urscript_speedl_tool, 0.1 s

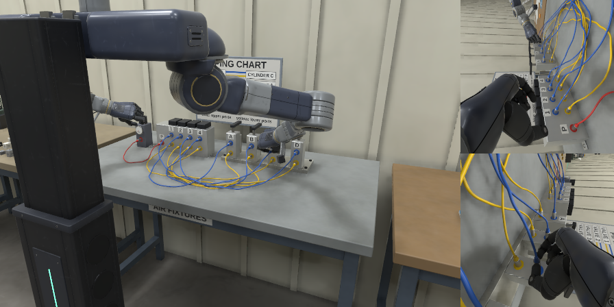R 165 434 1269, 29 64 71, -92 0 39, 2, tips 17 34 106, 19 58 108, 7 45 64, -10 43 56, -22 42 51. L -380 354 1388, 43 63 64, -89 21 40, 12, tips 17 -28 107, 18 -66 108, 6 -44 74, -10 -40 66, -22 -39 59. Base. Camera 1366, 0 33 94, 100 0 0

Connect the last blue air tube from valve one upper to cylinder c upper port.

speedl(in_tool([-0.006, 0.005, 0.008, 0.00, 0.10, 0.00]), a=5) # right
rq_move(255) # right
set_thumb([0.000, 0.000, 0.000]) # right
set_index([0.000, 0.000, 0.000]) # right
set_middle([0.000, 0.000, 0.000]) # right
set_ring([0.000, 0.000, 0.000]) # right
set_little([0.000, 0.000, 0.000]) # right
speedl(in_tool([0.000, 0.000, 0.000, 0.00, 0.00, 0.00]), a=5) # left
rq_move(223) # left
set_thumb([0.000, 0.000, 0.000]) # left
set_index([0.000, 0.000, 0.000]) # left
set_middle([0.000, 0.000, 0.000]) # left
set_ring([0.000, 0.000, 0.000]) # left
set_little([0.000, 0.000, 0.000]) # left
set_base([0.000, 0.000, 0.00])
